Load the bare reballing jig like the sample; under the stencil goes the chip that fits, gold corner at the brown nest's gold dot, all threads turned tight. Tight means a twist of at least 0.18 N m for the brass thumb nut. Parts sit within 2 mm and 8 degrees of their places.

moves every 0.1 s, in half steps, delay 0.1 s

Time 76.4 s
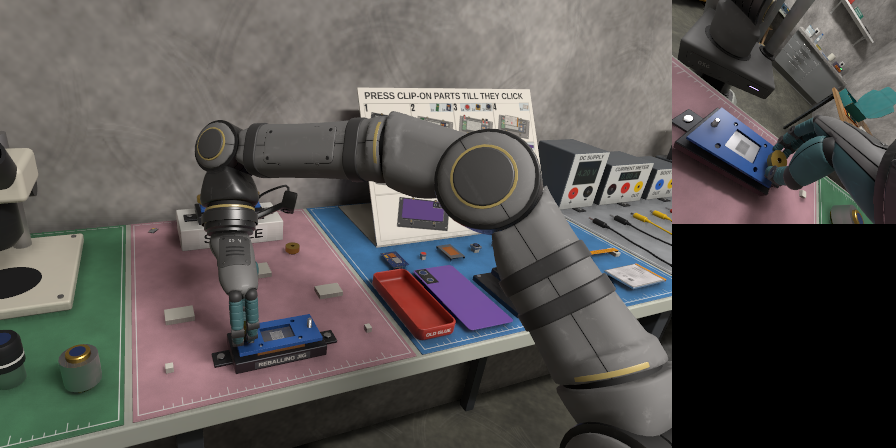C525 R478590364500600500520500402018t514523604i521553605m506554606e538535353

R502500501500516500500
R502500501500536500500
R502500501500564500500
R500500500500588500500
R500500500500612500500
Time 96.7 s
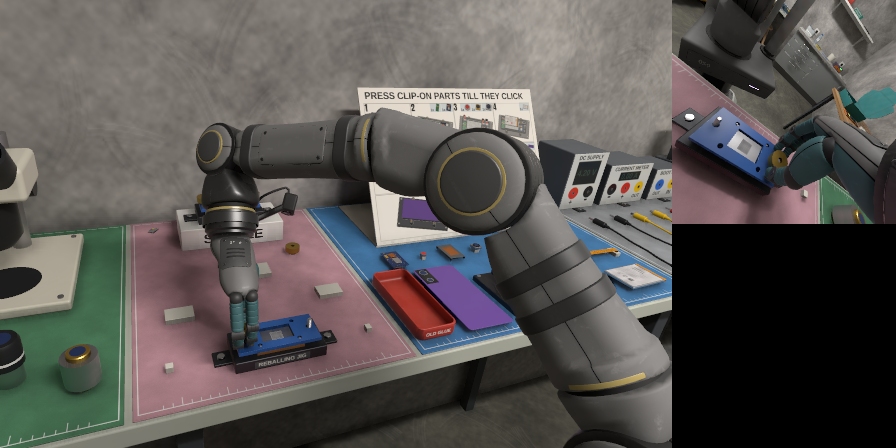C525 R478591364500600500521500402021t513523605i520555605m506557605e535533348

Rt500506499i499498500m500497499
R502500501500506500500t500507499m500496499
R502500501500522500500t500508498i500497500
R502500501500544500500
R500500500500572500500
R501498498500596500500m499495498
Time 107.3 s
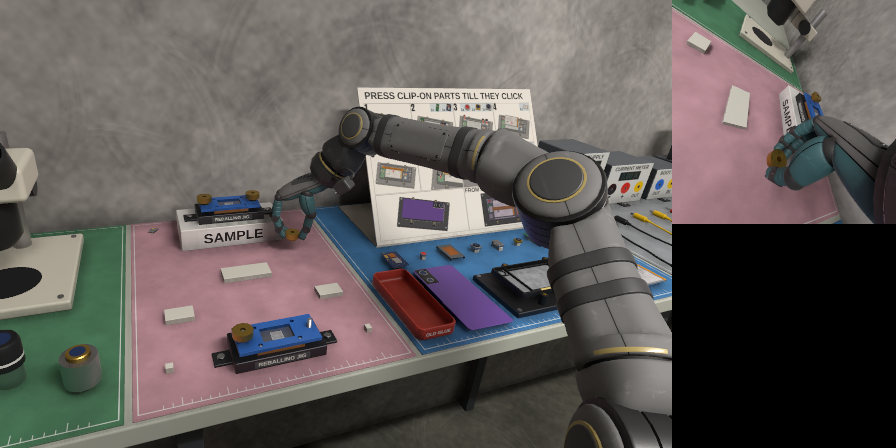C525 R487589430500600500403500523019t513523604i520555605m505554605e565544368

R518474406500410500500
R520488389500396500500t501509498
R522494381499390502500t501510498i500495499
R523498377498388499500t501511497i500494498m500496498
R523500377498386499500
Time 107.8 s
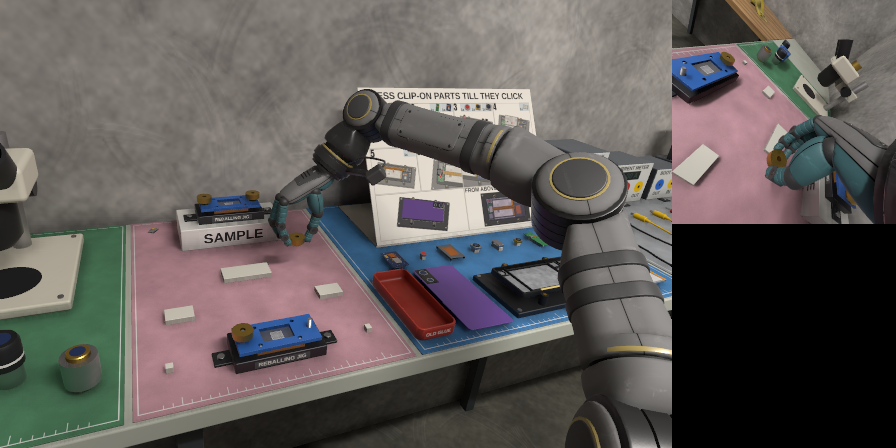C525 R491584412500600501406500465019t513523604i520555605m505554605e569544368

R522500375498386499500e495512507
R522500375498386499500
R522500375498388499500
R523500379498390499500
R522502386498396499500
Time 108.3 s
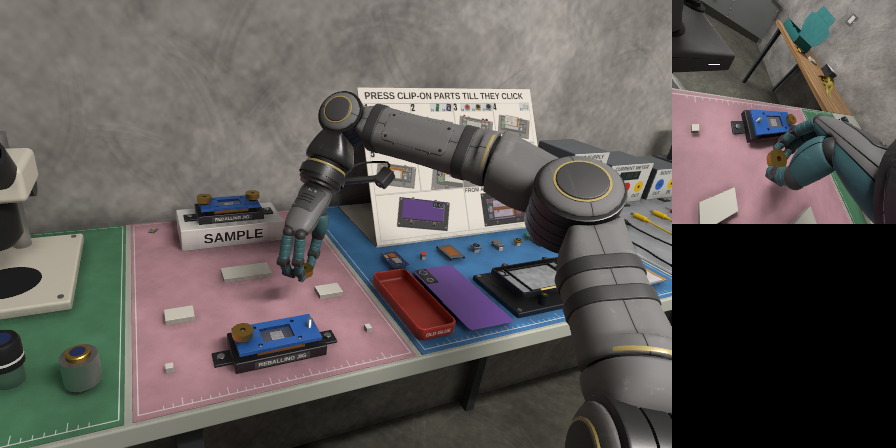C525 R495584388500600501454501411018t513523604i521555605m505554605e568545369

R518510406498414499500
R514516430498436499500
R507516457498460499500
Rt500507498i499496499m500497499
hold
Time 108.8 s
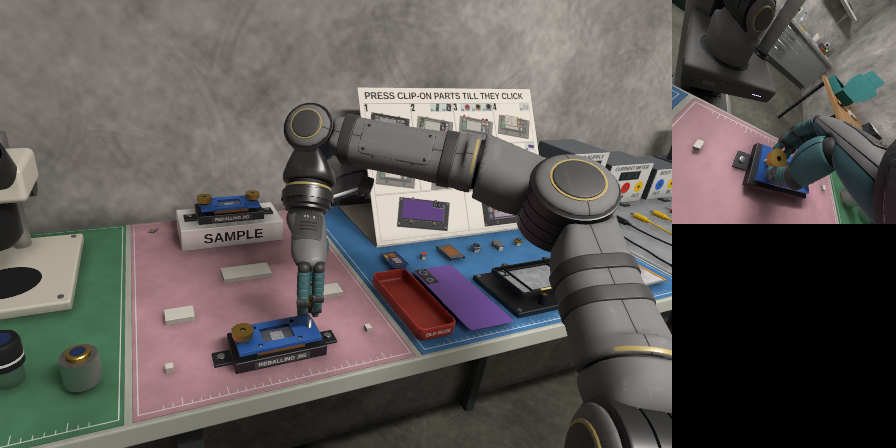C525 R498586373500600500501500400018t513523604i521555605m505554605e566545369

hold
hold
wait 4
R500504500
R501510498
R501514498
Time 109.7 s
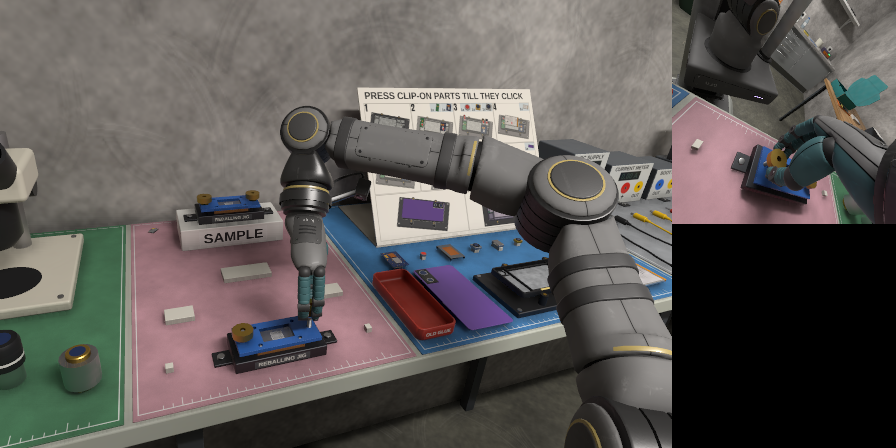C525 R498586372500600500503500400019t513523604i520555605m505554605e566545369

R501512498
R500508500
hold
hold
hold
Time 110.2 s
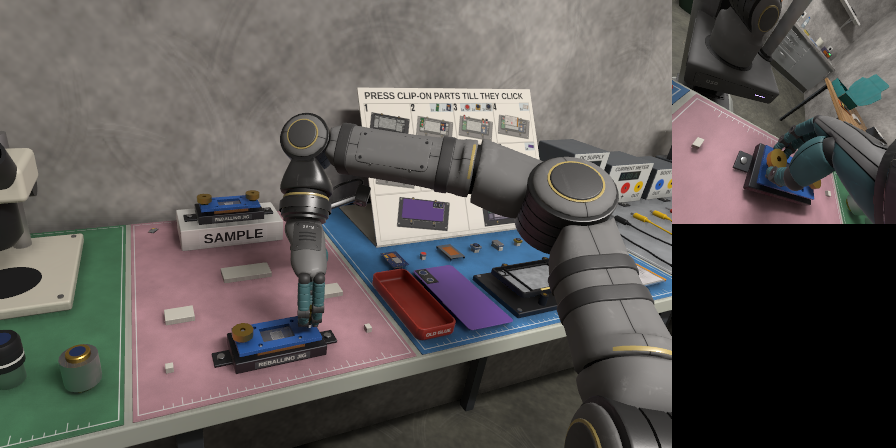C525 R498588372500600500503500400019t513523604i520555605m505554605e566545369

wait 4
Rt502507499m500498500
hold
hold
R502504501
R502508501
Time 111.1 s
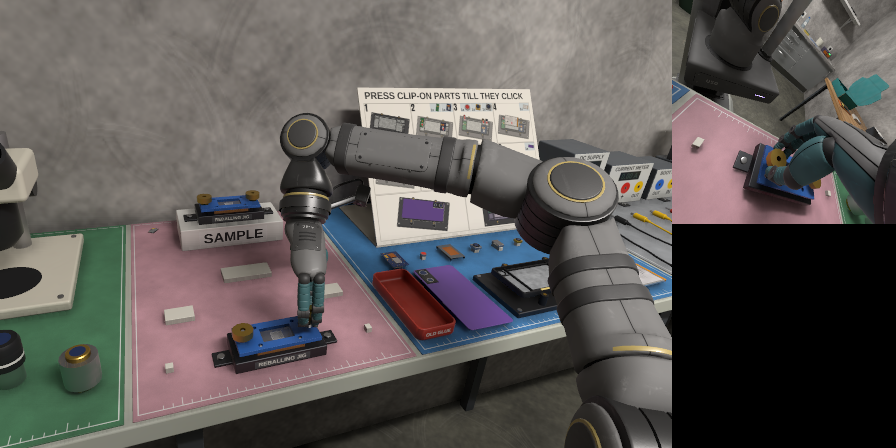C525 R498588372500600500503500400019t514523605i520555605m505554606e566545369

R502510501
R500510500
hold
hold
hold
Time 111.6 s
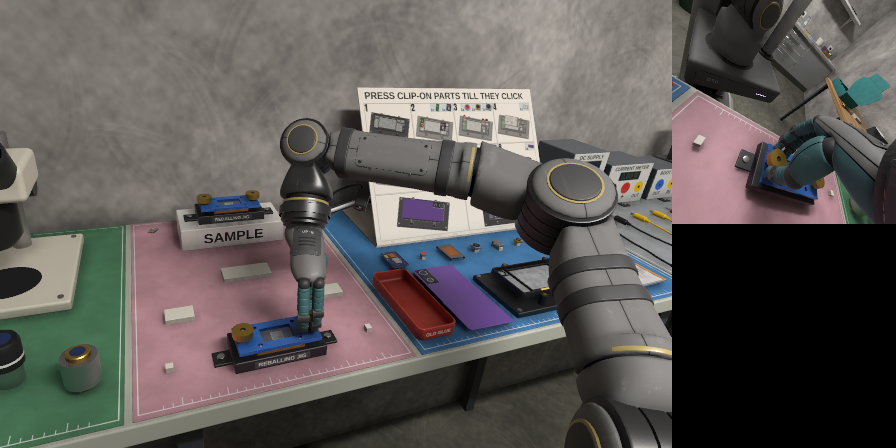C525 R498590372500600500503500400019t513523605i520555605m505555606e566546369

hold
R501500503500518500500
R501500503500538500500t500507498i499495499m500497499e534496497
R502498501500566500500
R502498501500590500500t501508498i499494499m500496499
R502498501500612500500t502509497m500495498
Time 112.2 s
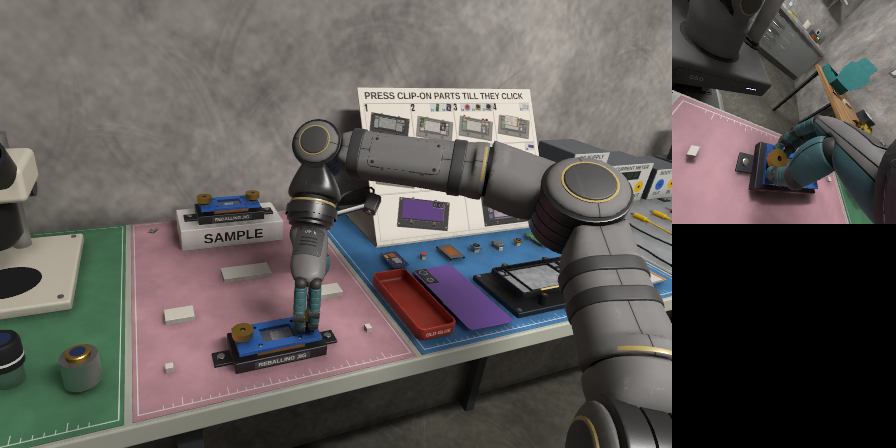C525 R498590372500600500477500403019t512523604i520555605m505555606e573544368

R502498501500628500500t502510497i499493498
R502498501499638502500
R502498501499644502500
R503498499499646502500
R503498499499648502500
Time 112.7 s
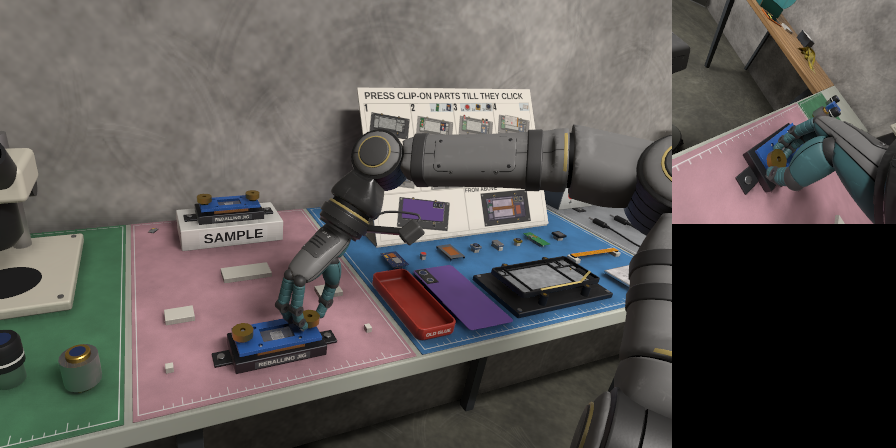C525 R498590372500600501415501447019t512523604i521555605m506555606e587534357

R503498499499648502500
R503500499499644502500
R503502499498634499500e442432348
R502506501498622499500t502509498m499493497
R500508500497610501500e445474414
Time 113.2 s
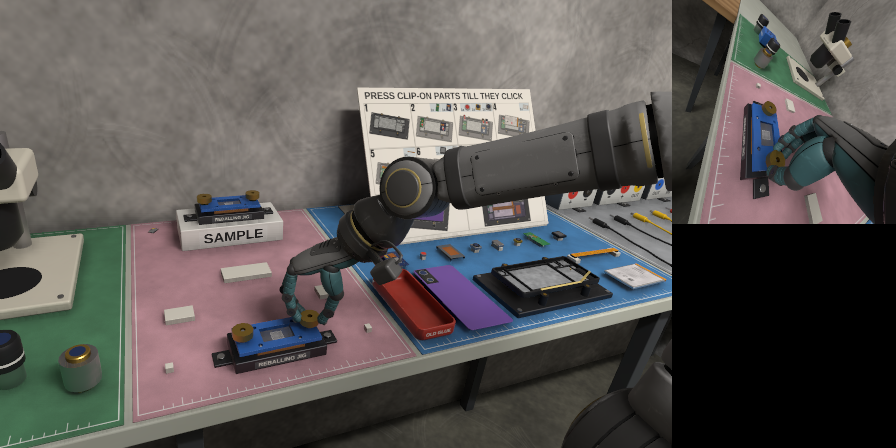C525 R498589372501600500407500537018t513525604i521555605m506556606e586516326

R501508498497602501500e459486452
R501506498500598500500e470494483
R500504500500600500500
R500504500503612499500
R500504500503628499500e418494509
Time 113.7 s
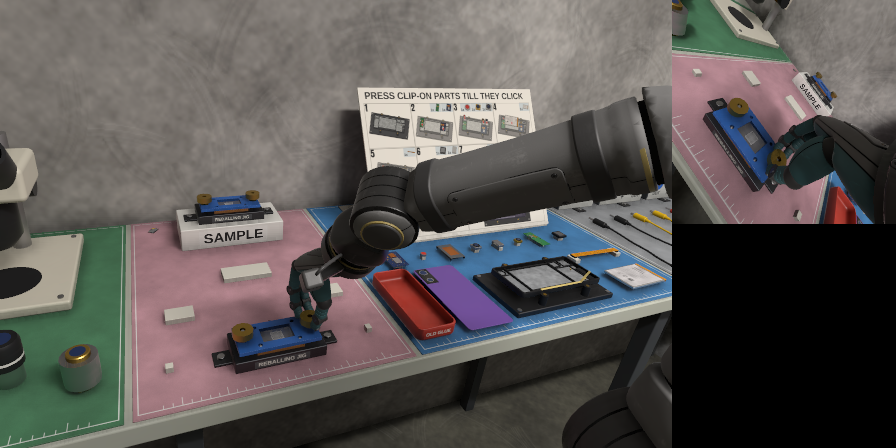C525 R498590371500600498451502587018t514525604i521555605m505556605e578512316

R500504500503638499500
R500504500503644499500t499508498
R500504500503646497500e338518441
R500502500503648497500
R498500499503646497500m501495499
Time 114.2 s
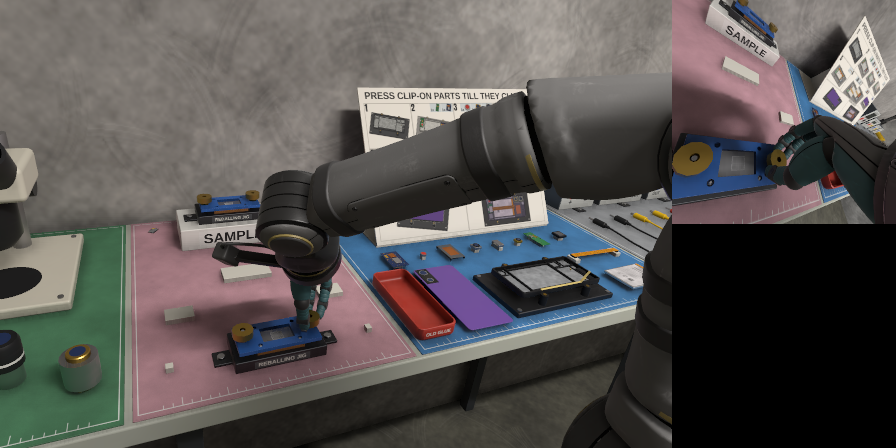C525 R498591372500600498538502593018t514523604i521554605m505554605e558512315

R496496498504642500500
R496498498502628501500e375568493
R496500498500608500500t500507498i499497499m500497499
R496500498500582500500t501502500i500499500m499499500
R498500499498556499500t501499500i500501500m499500499
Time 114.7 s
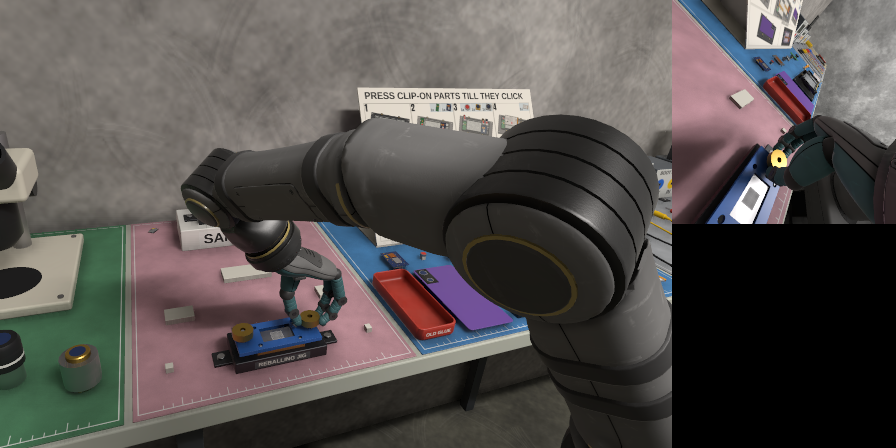C525 R498590372500600500595500531019t513523604i521554605m506555606e530523308

R498500499500518500500t501498500m500500499
R500500500500482500500t500497500i500501499m500501499e512488496
R499500502500442500500t500497500i500502500m500502500
R499498502500414500500i500502500m500502500
R501498503500388500500e597442486
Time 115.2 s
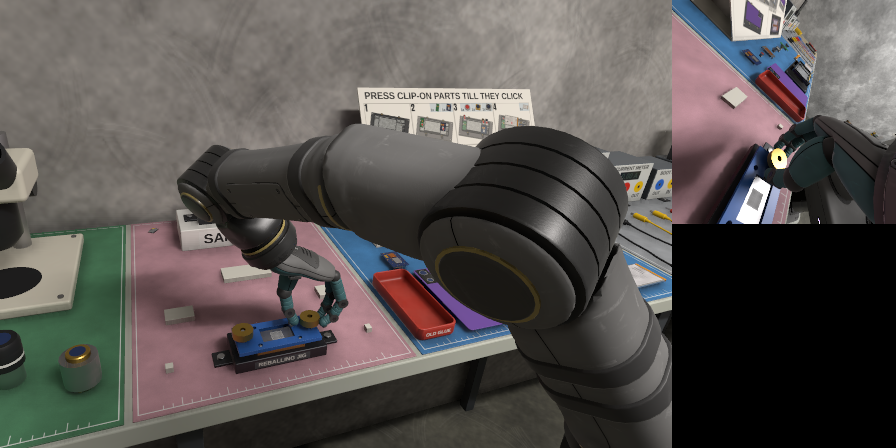C525 R498590372500600500595500531025t513520604i521557605m505558605e527525309

R501498503500372500500i499502500m500501500
R502500501500360500500m500501500
R500502500500356500500
R499504497498354499500t499500500e680466597
R498506499498354499500
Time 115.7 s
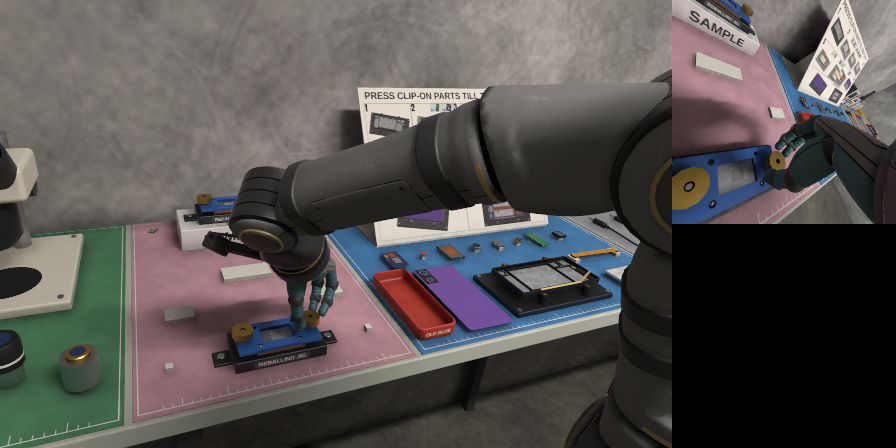C525 R498590372500600500539500592027t513519604i520559605m505560605e550514310

R496502498499354502500e675518610
R498498499501354503500
R499496497501354503500
R503496499501354503500
R502498501501356503500
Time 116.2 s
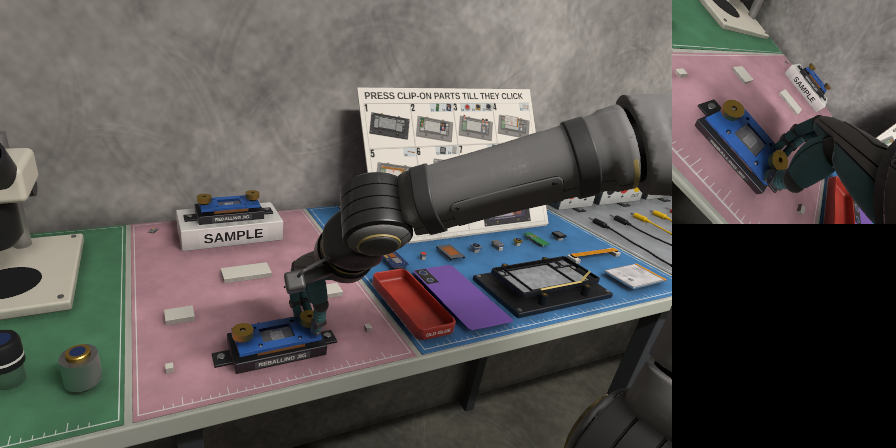C525 R498590371501600499439501579028t512519604i520559605m505560605e588519334

R501500503501356503500
R501502503501354503500
R500504500500354500500
R500504500500352500500
R500504500500352500500
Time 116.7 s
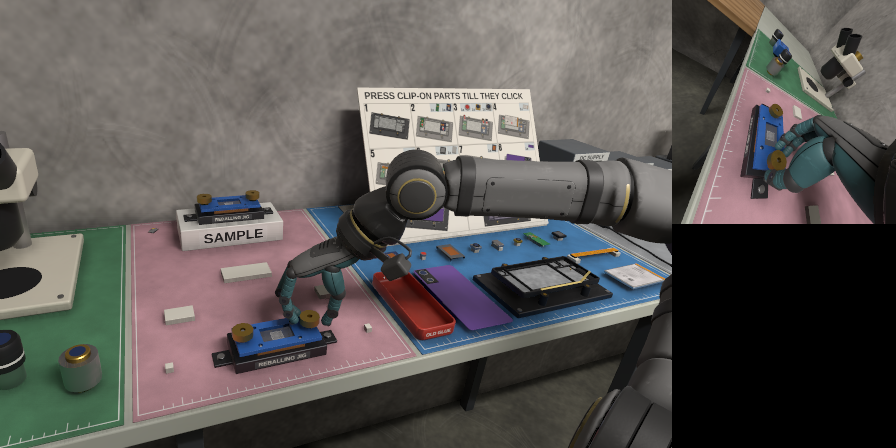C525 R498590372501600500400501506028t512519604i520559605m505560605e601543356

R502504501499352502500e415610588
R502502501499352502500
R499502502499352502500
R499500502500356500500e372538542
R499500502500370500500
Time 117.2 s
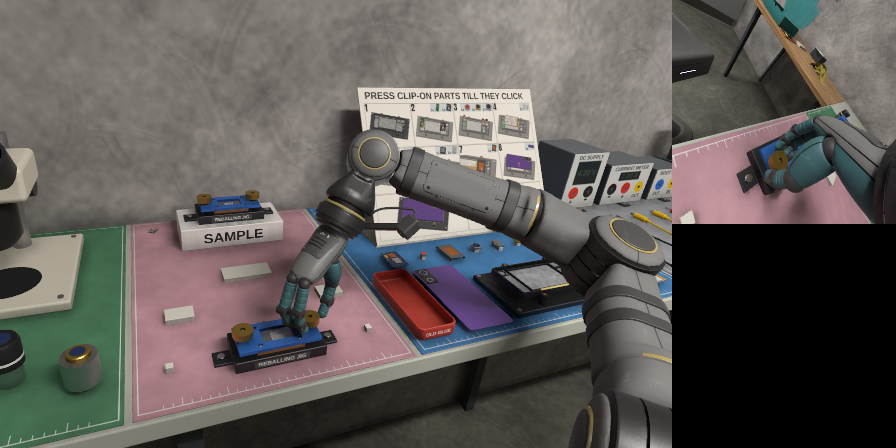C525 R499590372500600500439500421028t512519604i520559605m505560605e587563373

R499500502500390500500t500503500i500497500m500496500e400488510
R499498502500416500500t500505500i500495500m500495500e429468498
R499498502500442500500m500495500e453460493
R500496500500466500500t500499500i500495500
Rt500501500i500499500m500499500
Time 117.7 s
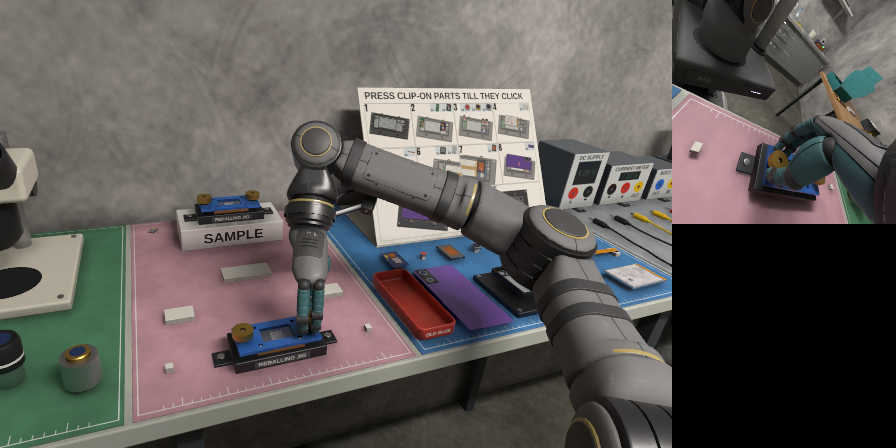C525 R498591372500600499498499400021t513522605i520556605m505556606e569562375

R502498501t500505499i499498499m500497499
Rt501510498i499497499m500496498
Rt501507498i500498499
Rt501507498
R500498500502504501500i500497499
R500498500500518500500
R500498500500540500500
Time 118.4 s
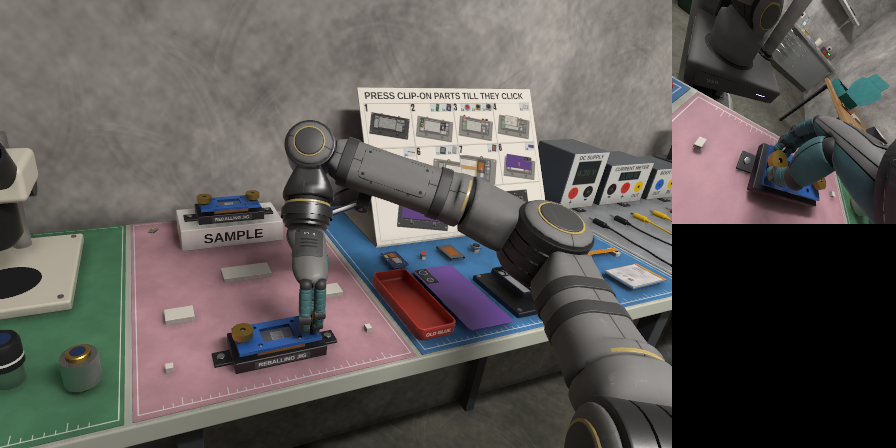C525 R498590372500600499502499400019t513523604i520554605m505556605e567561375

R500498500500566500500
R500498500500590500500
R501498498500614500500
R501498498500630500500t501508498m500495498e619464459
R501498498500640500500t501509498i499496499m500494498
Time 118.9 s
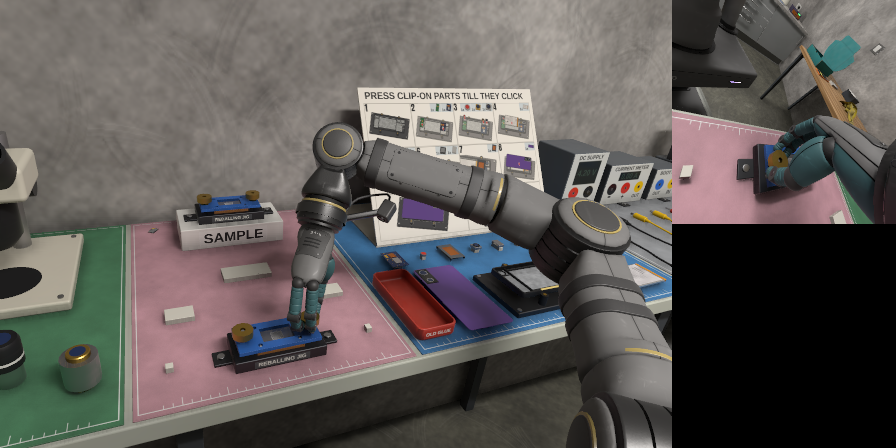C525 R498591372500600500453500412019t512523604i521554605m505556605e583556372

R500498500500644500500t502510498
R500498500499644502500
R498498499499644502500
R498498499499644502500
R498496499499646502500
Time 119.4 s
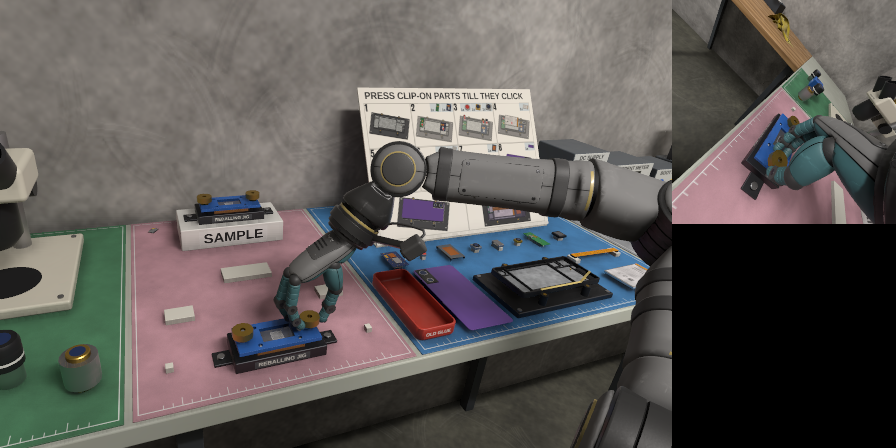C525 R498590372501600500403501476019t513524604i521555605m505556605e598543359

R498498499501646503500e431346313
R498502499499644502500
R496508498500644500500e389412360
R496510498497644501500e392448416
R497508501500646500500e395470460
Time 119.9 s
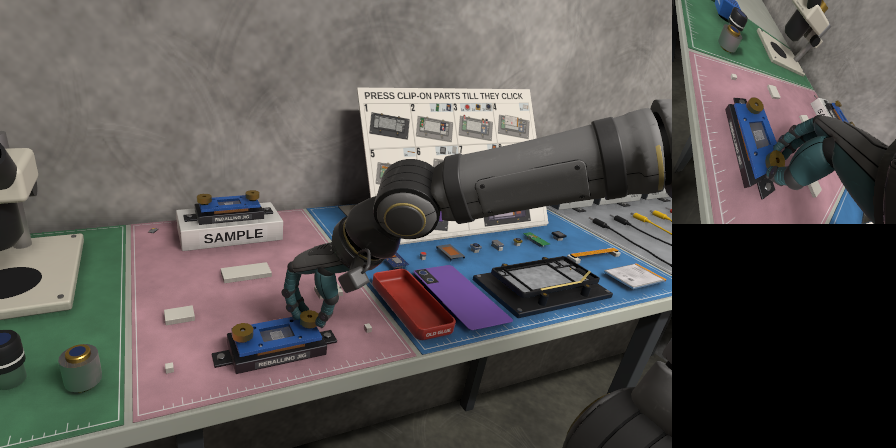C525 R498590372501600500425500566018t512524604i521555605m505555605e587516327

R497506501502646501500e385482474
R499502502503646499500
R499498502504646500500
R499498502503646499500
R497498501503646499500e321538414
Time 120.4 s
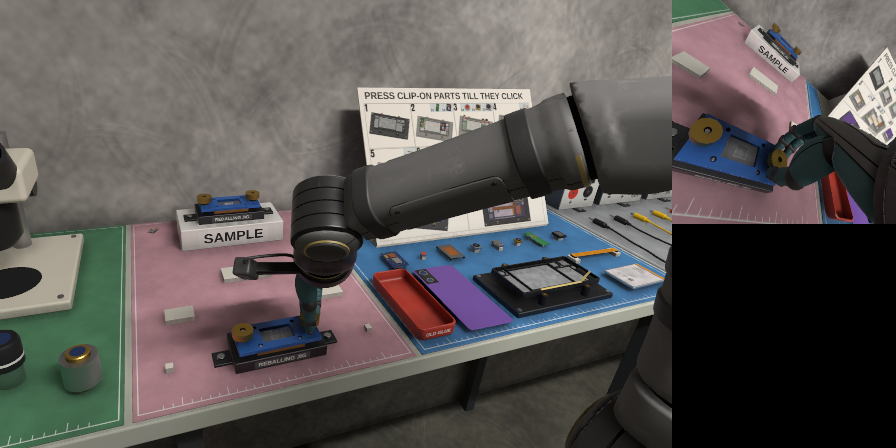C525 R498591372500600499510501600018t512523604i520554605m505554605e564512318

R497498501502646501500
R497498501502642501500e348568475
R497500501500628500500
R499500502498610499500t503508498i499497499m500498499
R499498502498584499500t501502500i500499500m500499500
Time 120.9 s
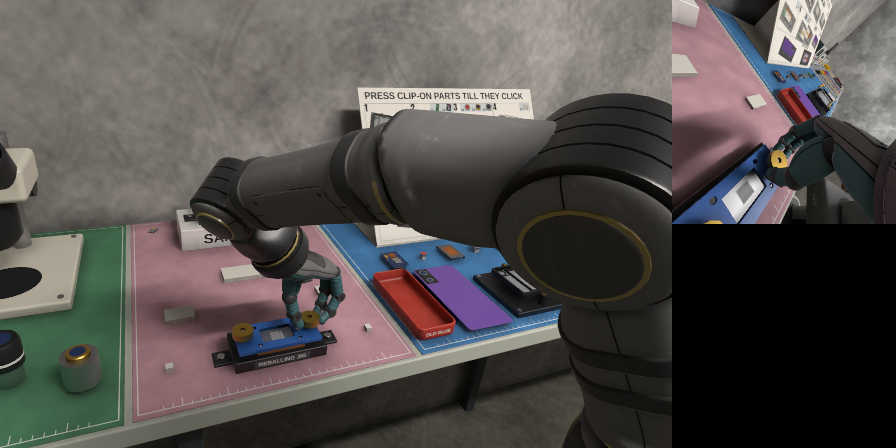C525 R498591372500600501586500551018t511523604i520554605m505554605e533521307

R499498502497556501500t500499500i500501500m500501500
R499498502499518502500t501499500i500502500e490508509
R497496501499482502500t501499500i500503500m500502500
R498496499499444502500t501498500i500503500m500502500
R498496499500414500500t501498500m500503500e568452479
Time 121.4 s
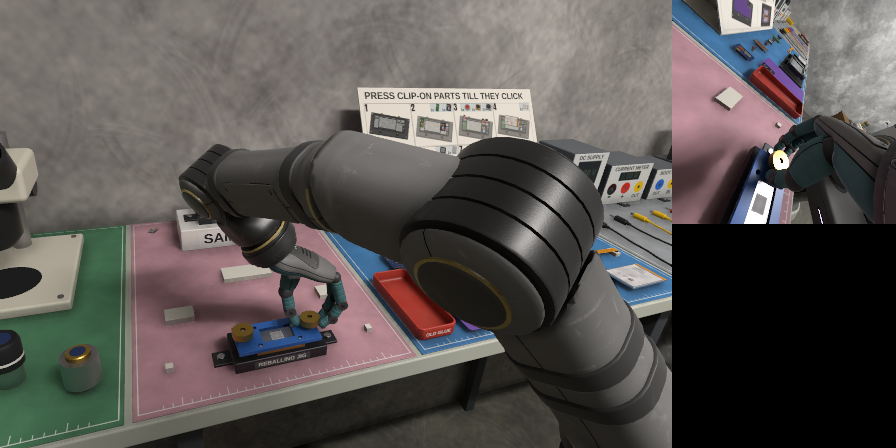C525 R498591372500600500598500519023t511520605i520556605m505556605e525527309

R500496500500388500500
R500498500500370500500t500499500m500501500e628432504
R499500497500360500500i500501500m500501500
R499502497500356500500t501500500
R497502497500354500500i500501500m500501500e682466598
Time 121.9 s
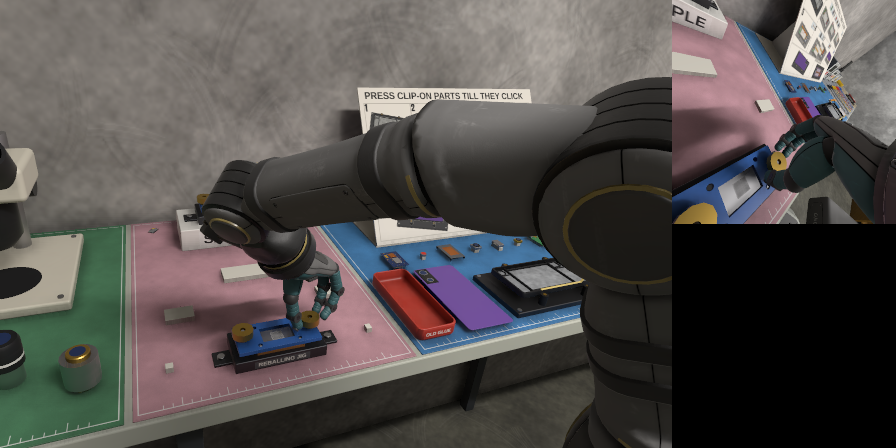C525 R498590372500600500564500577027t512518605i520558605m505559605e543516307

R499504497498354499500
R496502498500354500500
R499498497499354502500i500501500e666542606
R499498497501354503500
R500498500501356503500
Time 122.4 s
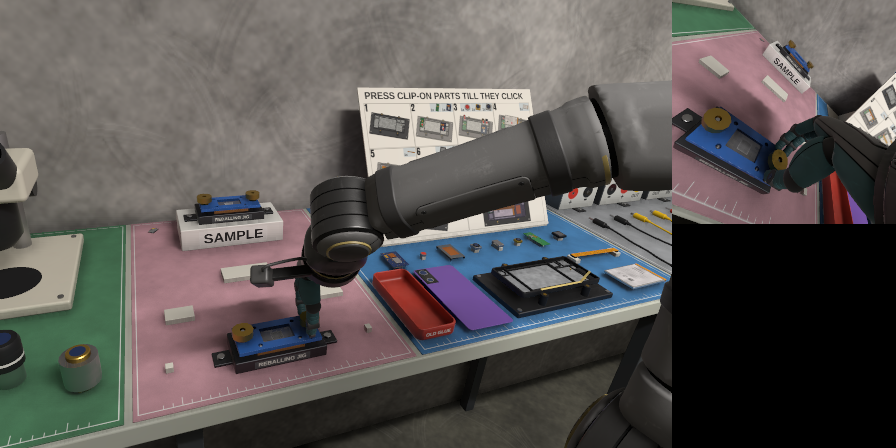C525 R498591372501600499473501596028t513519605i520559605m505559605e577514327

R502498501501356503500
R501498503501356503500
R501500503499354502500
R501504503499354502500
R502504501500352500500
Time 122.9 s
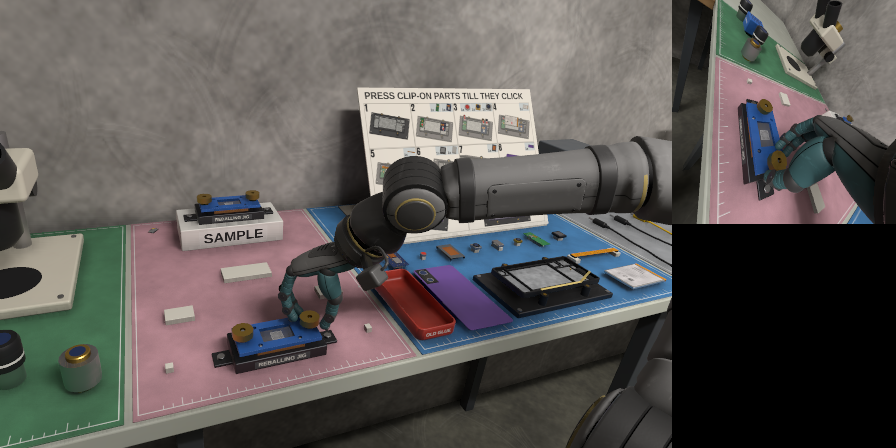C525 R498590372500600500406500534028t513519605i520560605m505559605e600536350

R500504500500352500500e445640605
R500504500500352500500
R500502500499352502500
R499502502499352502500
R499500502499356502500e373534540
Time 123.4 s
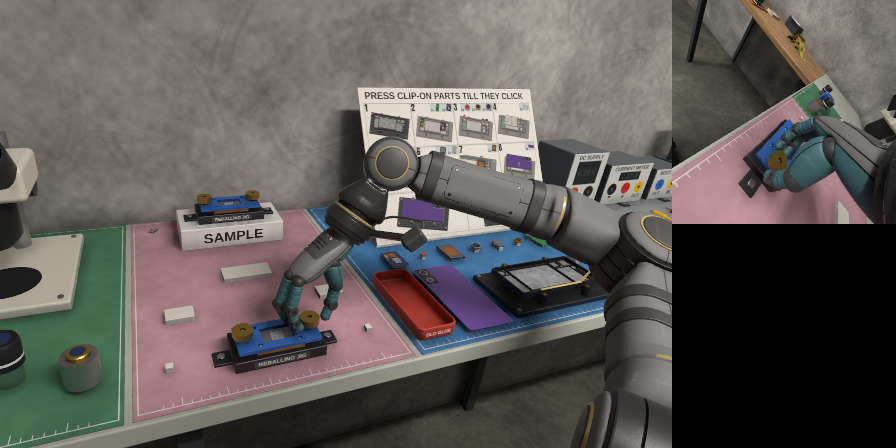C525 R498590372501600500418501442028t513519605i520560605m505560605e591561371

R499500502500370500500
R500500500500390500500t500504500i500498500m500497500e402492511
R502498501500416500500t500506500i500496500m500495500e428470500
R502498501500442500500e455462494
R501498503500466500500t499500500i500496500m500495500
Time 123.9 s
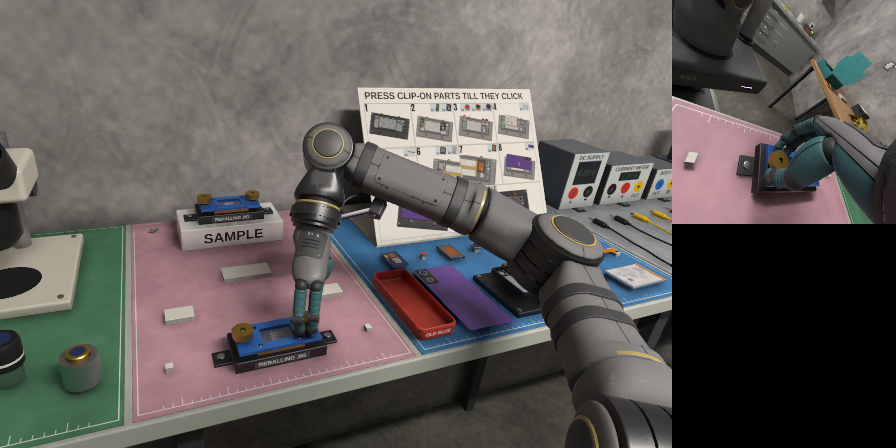C525 R498591372500600499487499401023t513521605i520558605m505557605e571564376

R499498502t500499500i500496501m500501500
Rm500501500
Ri500495500
Rt500504499i499498499m500498499
Rt500508498i499496498m500496498
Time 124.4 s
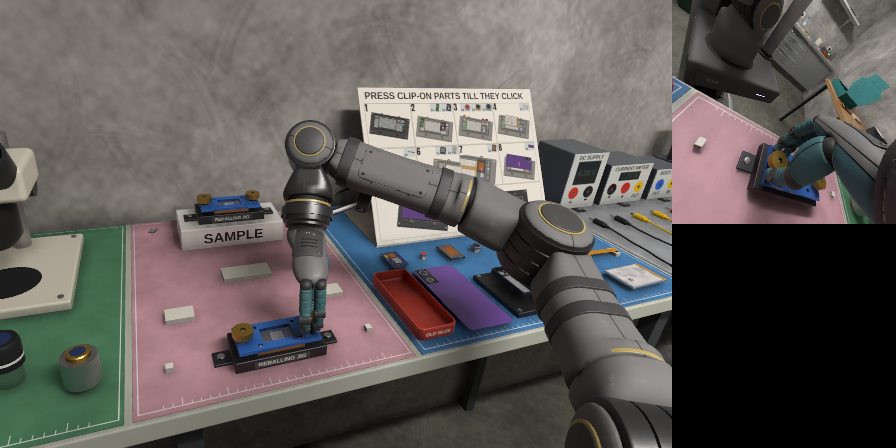C525 R498591372500600499502499400020t513522605i520553606m505556605e567561375

R500500500500504500500t500506499i499497499m500496499
R500498500500518500500t500506499i499496499e520476493
R500498500500540500500t500507499m500496499
R500500500500566500500i499496499
R500500500500590500500t501507498
R500500500500614500500
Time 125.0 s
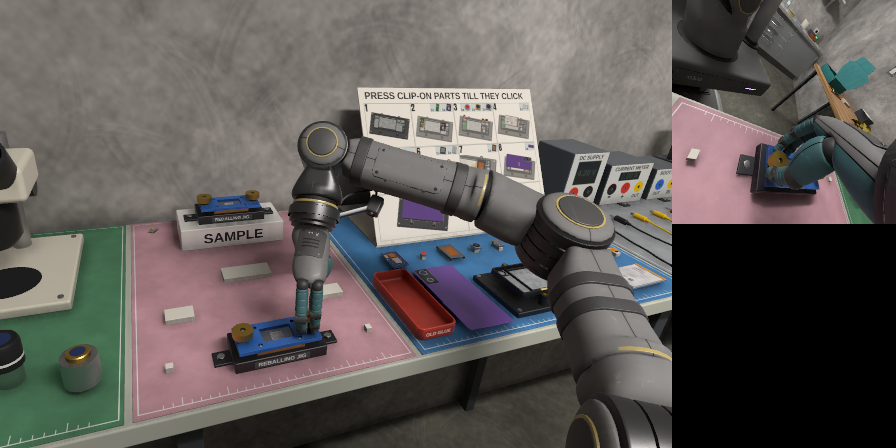C525 R498591372500600500481500402018t512523605i520553605m506555605e572557374

R498498499500630500500t501508498i499495499m499495499
R498498499500640500500
R498498499500642500500i499495498
R500500500499644502500t501510498i499494498m500495498e579402394
R500500500499644502500t501511497
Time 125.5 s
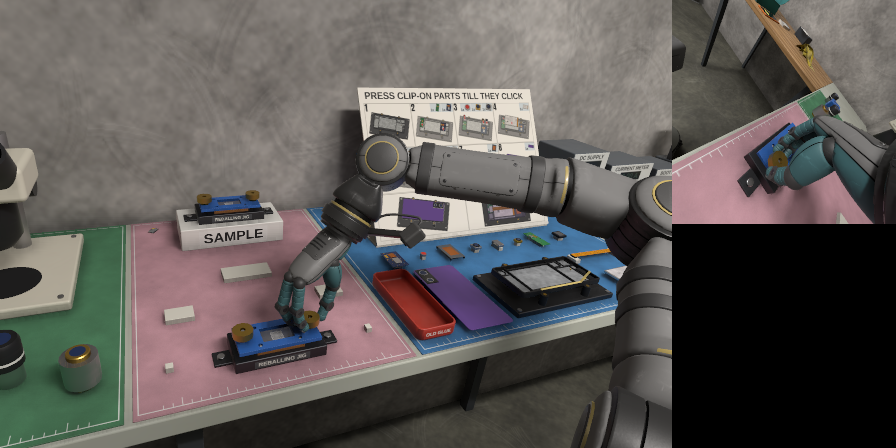C525 R498590371501600500413501450018t513523604i520553605m505555606e592547365

R499498502499646502500
R499498502499646502500t501510497
R497498501499646502500e423362311
R497500501500644500500
R497506501500644500500m500493497e389426362
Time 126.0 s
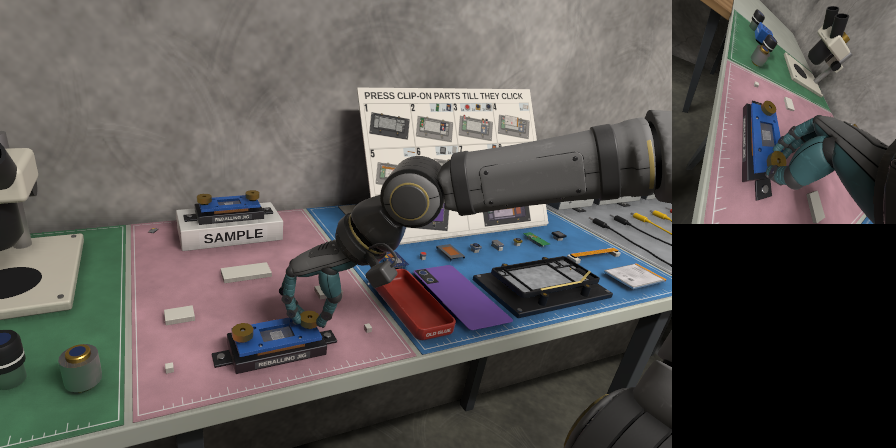C525 R498590371500600500409500542018t513524604i520554606m505556606e593522336

R497508501498644499500e396456417
R499508502500644500500e402476465
R498506504502646501500e393488486
R501504503503646497500
R501502503503646497500
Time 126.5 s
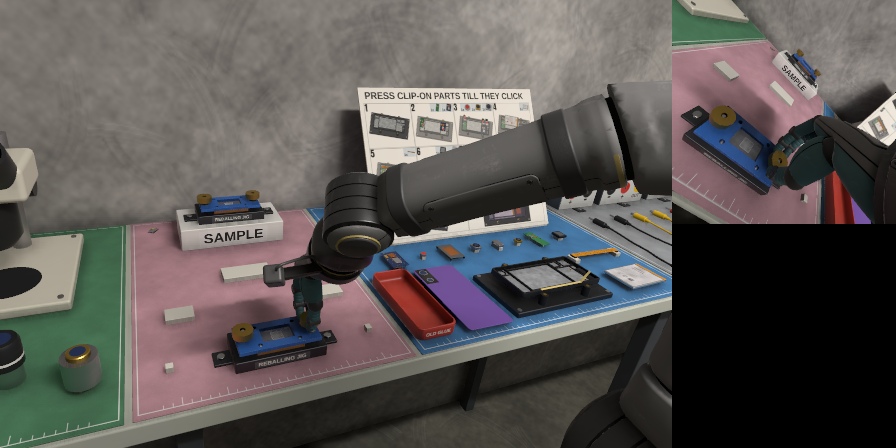C525 R498591372500600498481502598017t513524604i520553605m506555605e574512319

R501500503503646497500e332520425
R502500501503646497500
R500500500503646499500i500496499m499496499
R501500498501642498500e348568469
R501500498500628500500
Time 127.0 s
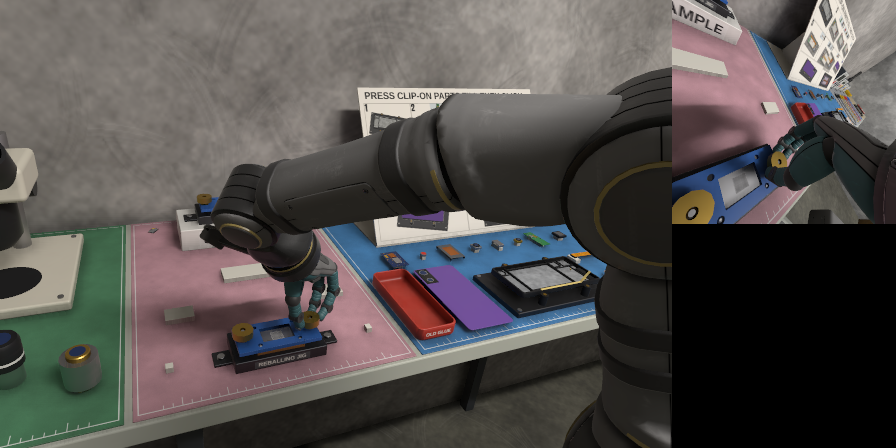C525 R498590372499600500576500565018t513523604i520552605m505554605e538518307

R499502497498608499500t500508498i499498499m500497499
R499502497498584499500t500502500i500499500m500499500
R498502499498556499500t501499500i500501500m500501500e458530522
R498500499498518499500t501498500i500501500m500501500
R498498499498480499500t501498500i500502500m500501500
